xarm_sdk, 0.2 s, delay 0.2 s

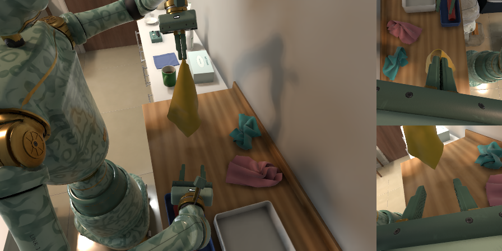R 443 -232 165, 23 92 -32, 97 -24 -1, 49. L 467 39 397, 0 -59 -81, -97 20 -14, 2. Base. Camera 371 -551 767, 12 63 -77, 98 -20 -1
right.set_servo_cartesian([443.4, -231.9, 164.6, -178.2, -71.3, 74.3])
right.set_gripper_position(378)
left.set_servo_cartesian([467.2, 39.0, 396.6, -169.8, -34.9, -107.4])
left.set_gripper_position(17)
base.move(0.0, 0.0, 0.0)

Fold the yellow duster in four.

right.set_servo_cartesian([443.4, -231.8, 164.6, -178.2, -71.3, 74.3])
left.set_servo_cartesian([465.6, 38.2, 395.0, -163.2, -29.9, -123.3])
left.set_gripper_position(9)
base.move(0.2, -0.2, 0.0)
